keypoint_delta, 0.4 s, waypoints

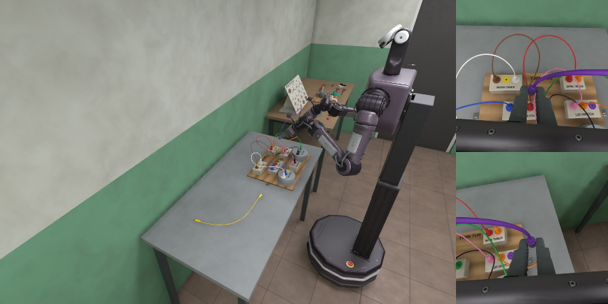R 485 825 1625, -58 69 43, 60 0 80, 11. L 307 822 1387, -57 71 41, 59 1 81, 11. Base. Camera 1095, -2 56 83, 100 4 0

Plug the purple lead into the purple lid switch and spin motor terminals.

R446532468515516492501516476 L510487532508518477516518483
